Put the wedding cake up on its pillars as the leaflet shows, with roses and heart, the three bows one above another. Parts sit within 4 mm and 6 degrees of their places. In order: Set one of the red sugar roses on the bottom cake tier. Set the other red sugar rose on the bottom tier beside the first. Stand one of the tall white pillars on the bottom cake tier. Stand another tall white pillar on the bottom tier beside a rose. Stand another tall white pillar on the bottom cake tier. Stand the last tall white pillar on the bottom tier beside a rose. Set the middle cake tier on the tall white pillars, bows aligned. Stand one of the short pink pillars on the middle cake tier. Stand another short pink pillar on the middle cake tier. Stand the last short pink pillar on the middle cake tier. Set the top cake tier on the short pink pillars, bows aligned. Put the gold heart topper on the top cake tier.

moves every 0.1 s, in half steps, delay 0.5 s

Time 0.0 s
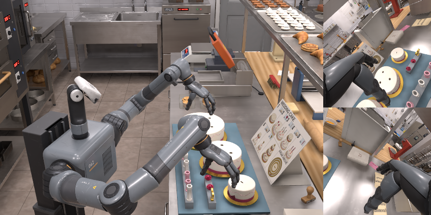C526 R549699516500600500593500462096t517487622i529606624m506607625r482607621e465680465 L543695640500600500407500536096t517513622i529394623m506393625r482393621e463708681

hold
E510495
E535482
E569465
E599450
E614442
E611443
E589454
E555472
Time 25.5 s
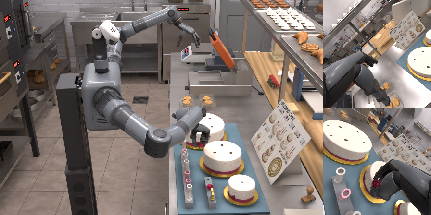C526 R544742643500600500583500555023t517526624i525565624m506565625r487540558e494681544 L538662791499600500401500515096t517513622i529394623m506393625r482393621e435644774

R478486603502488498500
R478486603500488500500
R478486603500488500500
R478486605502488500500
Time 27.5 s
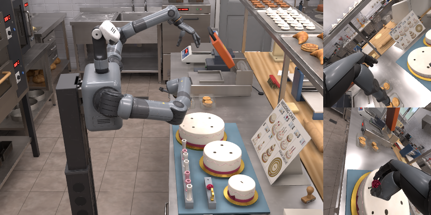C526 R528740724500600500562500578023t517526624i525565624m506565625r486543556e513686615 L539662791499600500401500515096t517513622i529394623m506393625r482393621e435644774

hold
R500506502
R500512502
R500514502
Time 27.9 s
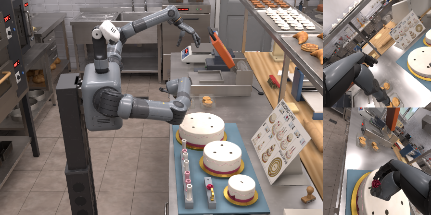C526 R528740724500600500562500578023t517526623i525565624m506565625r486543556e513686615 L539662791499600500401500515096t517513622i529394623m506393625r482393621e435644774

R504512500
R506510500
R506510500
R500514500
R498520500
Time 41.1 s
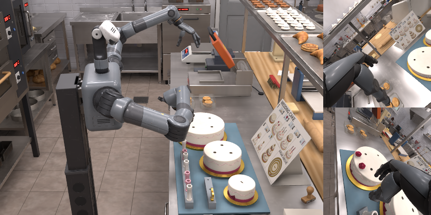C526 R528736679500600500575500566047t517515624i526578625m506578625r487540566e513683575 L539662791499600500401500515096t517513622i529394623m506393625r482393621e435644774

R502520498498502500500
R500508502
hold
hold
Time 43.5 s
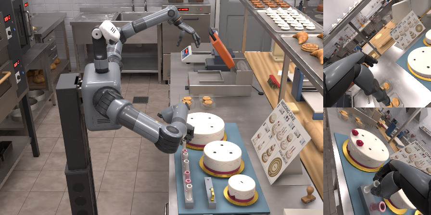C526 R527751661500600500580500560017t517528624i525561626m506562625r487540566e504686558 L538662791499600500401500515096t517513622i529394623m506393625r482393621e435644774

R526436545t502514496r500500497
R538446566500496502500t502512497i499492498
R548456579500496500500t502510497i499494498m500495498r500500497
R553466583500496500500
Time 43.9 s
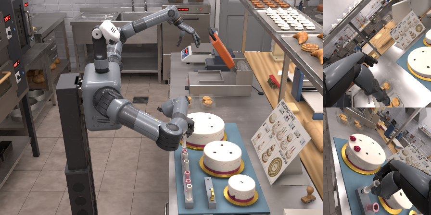C526 R527741662500600500580500560015t516530624i525561625m506562625r487540564e505683557 L539662791499600500401500515096t517513622i529394623m506393625r482393621e435644774

R551470585500496500500t502511497i499493498m500494498r500501497
R551474585500496498500t502513497
R553480587502496498500t502514497i499492498m500493498
R555486589502496498500t502515496r500501499e509500592
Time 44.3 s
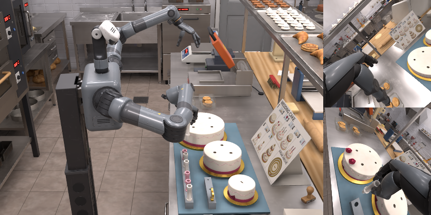C526 R534728672500600500579500561015t516530623i525561625m506561624r487540561e511678565 L538662791500600500401500515096t517513622i529394623m506393625r482393621e435644774

R555490589502496498500m500493497e501504592
R555492589502496498500r500501499
R555490589502496498500r500501499
R555490589502496498500
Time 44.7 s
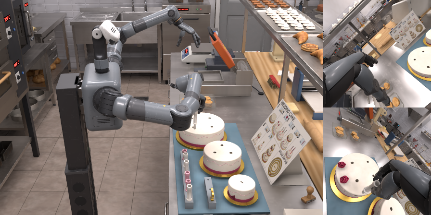C526 R545722691500600499577501564015t517529623i525561625m506561625r487541558e517676584 L539662791499600500401500515096t517513622i529394623m506393625r482393621e435644774

R553494587502496498500
R544510574
R533526554502498498500
R519528527
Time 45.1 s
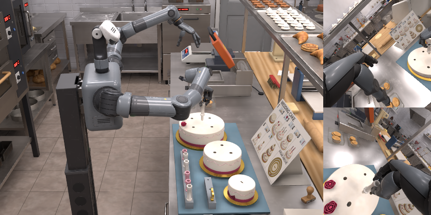C526 R557720710499600499575501566015t517530624i525561625m506561625r487542557e518675605 L539662791499600500401499515096t517513622i529394623m506393625r482393621e435644774

R508524508
R506516498t501512497m500494498
R504510498t501510498i499493498m500495498e498498504
R502506498e502490502
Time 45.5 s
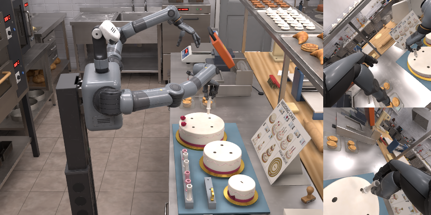C526 R567720727499600499573501568015t517530624i525561625m506561625r486543556e511671629 L538662792499600500401500515096t517513622i529394623m506393625r482393621e435644774

Re502494500
R500502502t502512497i500494498
R498502500
hold
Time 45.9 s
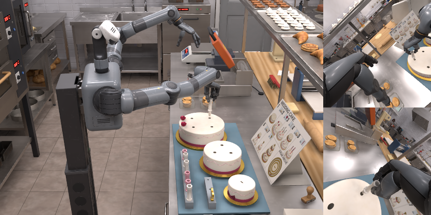C526 R569725729499600500573500568015t517529624i525561625m506561625r486543556e507672636 L538662791499600500401500515096t517513622i529394623m506393625r482393621e435644774

hold
hold
hold
R498504496
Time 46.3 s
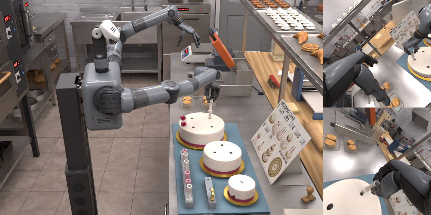C526 R569726730500600500573500568015t517529624i525560625m506561625r486543556e506671637 L539662792499600500401499515096t517513622i529394623m506393625r482393621e435643774

R494510492498500500500
R498512492e504498492
R502510496e500494502
R504508500e496498506
R502510502e494500506
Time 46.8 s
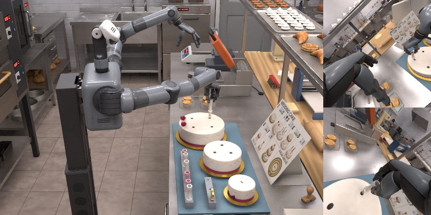C526 R569726729500600500573500568015t517529624i525561625m506561625r486543556e507671636 L539662791499600500401499515096t517513622i529394623m506393625r482393621e435643774

R500518500e496504504
R498526500e496506506
R498534498e494512506
R502534498e492514508
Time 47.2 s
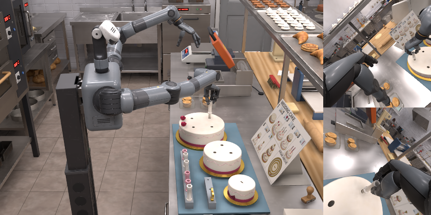C526 R569728728500600499573500568015t517529624i525561625m506561625r486543556e508671635 L539662791500600500401500515096t517513622i529394623m506393625r482393621e435644774

R500524500
hold
R500504500
Rt502513496i499493498
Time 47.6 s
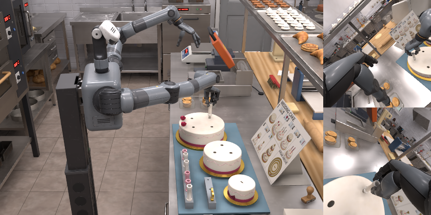C526 R569731728500600499573500568015t517529624i525561625m506561625r486543556e507672636 L538662792499600500401500515096t517513622i529394623m506393625r482393621e435644774

Rt502515496m500494498
Ri499492498
Rt501511497i500494498m500495498
R500502500t500504499i500498499m500498499
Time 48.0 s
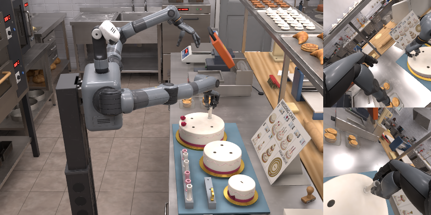C526 R569736728500600500573500568015t517529624i525560625m506561625r486543556e505674638 L538662791500600500401500515096t517513622i529394623m506393625r482393621e435644774

R500500500t500499500i500501500m500501500
R500496500t500499500i500502500m500502500
R500490498t500498500i500502500m500502500
R500472498t500498500i500503500m500502500
R498454496t500495500i501507500m500507500r500499502
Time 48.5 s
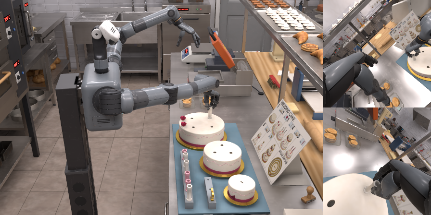C526 R569736728500600500573500568015t517529624i525560625m506561625r486543556e505674638 L538662791500600500401500515096t517513622i529394623m506393625r482393621e435644774

R489446479t500491500i501512500m500511500r500499505
R481452453500502500500t500488500i501514500m500514500r500497506
R472476425t500492500r500498507
R463500404500502502500r500499505
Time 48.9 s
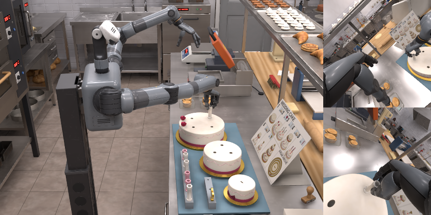C526 R569736728500600499573500568019t517527624i525562625m506563625r486543556e506673637 L539662792499600500401500515096t517513622i529394623m506393625r482393621e435644774

R458512394500504502500r500500504
R456516396
R456514398498504502500
R457514400
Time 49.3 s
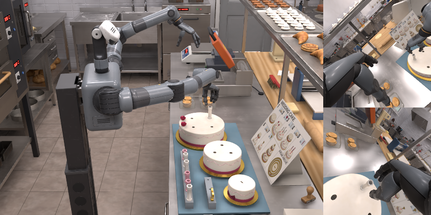C526 R566725722501600500574500568042t517517624i526576625m506575625r487541561e512666627 L538662792500600500401500515096t517513622i529394623m506393625r482393621e435644774

R457514400498502502500
R458516398498504502500
R458514396
R458514398498502502500
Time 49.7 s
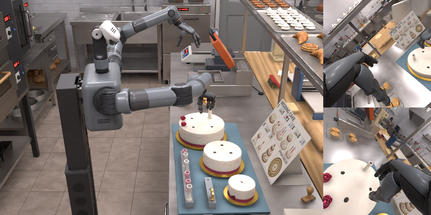C526 R557727701501600501575499566047t516515624i526579625m506578625r487540566e519659603 L539662791499600500401500515096t517513622i529394623m506393625r482393621e435644774

R459514400500504502500
R459514400
R457514400498502500500
R459514400498502500500
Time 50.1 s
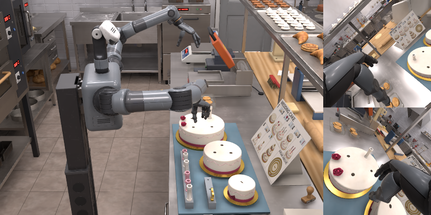C526 R548730679500600500577500564047t516515624i526579625m506578625r487540566e517654582 L539662792499600500401500515096t517513622i529394623m506393625r482393621e435644774

R459514400500504502500
R459516402500504502500
R466528420
R475538439498502500500
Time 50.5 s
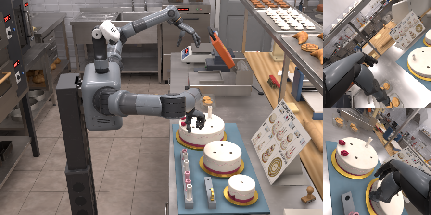C526 R539733658500600501578500562047t516515624i526579625m506578625r487540566e509652562 L539662791499600500401500515096t517513622i529394623m506393625r482393621e435644774

R486540467
R497534490
R502522500
R500510500
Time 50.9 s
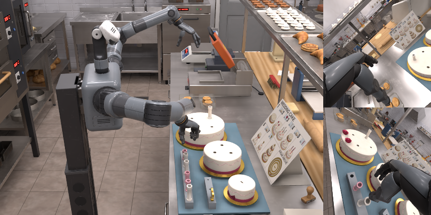C526 R530736637500600501580499560047t516515624i526579625m506578625r487540566e495650544 L538662791499600500401500515096t517513622i529394623m506393625r482393621e435644774

hold
hold
hold
hold
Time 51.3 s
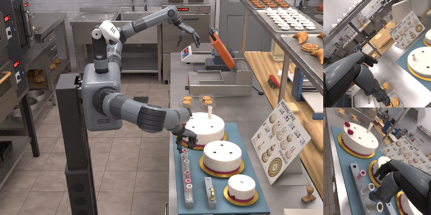C526 R527744630500600500580500560047t516515624i526579625m506578625r487540566e490652539 L538662791500600500401500515096t517513622i529394623m506393625r482393621e435644774

R500512500t500504500i500497500m500497500
R500526500t500506500i499494500m500495500
R498532500m500495500
R500528500t500505500i499494500m500495500
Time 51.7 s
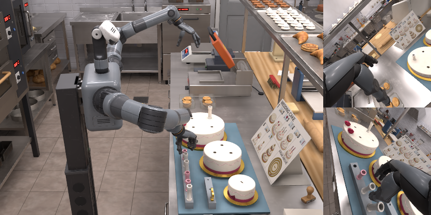C526 R527745630500600500580500560047t516515624i526579625m506578625r487540566e490653540 L538662791500600500401500515096t517513622i529394623m506393625r482393621e435644774

R500516500t500505500i499494500m500495500
R500506500t500505500i499494500m500495500
Rt500505500i499493500m500495500
Rt500505500i499493500m500495500
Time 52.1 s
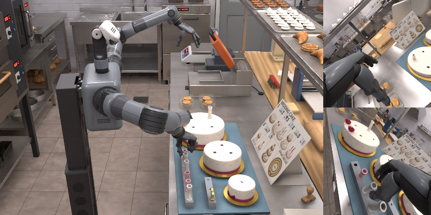C526 R527748630500600500580500560040t516518624i526575625m506575625r487540566e491655540 L538662792499600500401500515096t517513622i529394623m506393625r482393621e435644774

Rt500505500i499493500m500495500
Rt500505500i499493500m500495500
R500496500t500506500m500495500
R500476500t501501499i500498499m500495500
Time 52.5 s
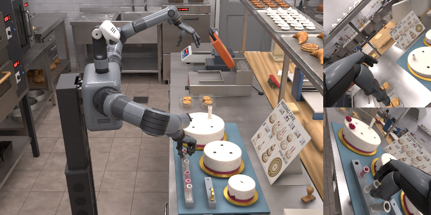C526 R527751630500600500580500560028t516524624i525568625m506569625r487540566e492657541 L539662791499600500401500515096t517513622i529394623m506393625r482393621e435644774

R500454500m500497500
R498440500t501509498i499493498m500498499
R498434502t501515497i499491498m500497498r500500497
R503428514
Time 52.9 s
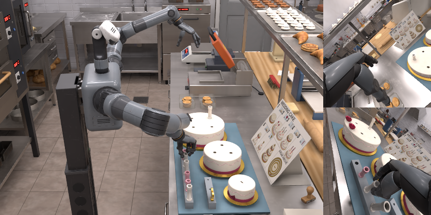C526 R527751630500600500580500560018t516528624i525561626m506563625r487540566e492657541 L538662791499600500401500515096t517513622i529394623m506393625r482393621e435644774

R506426530500498500500t501513497m500496498r500500497
R509434554500496502500t502512497r500500497e528474529
R512446575500494502500r500500497e551480549
R515466593500494500500e568492568
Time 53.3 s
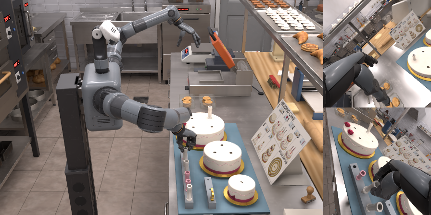C526 R527741630500600500580500560016t517528624i525560625m506561625r487540566e489653539 L539662791499600500401500515096t517513622i529394623m506393625r482393621e435644774

R516484601500494500500r500500497e572500578
R516492603500494500500
R516494603500494498500
R516492603502494498500t502514497i499491497m500494498r500501498
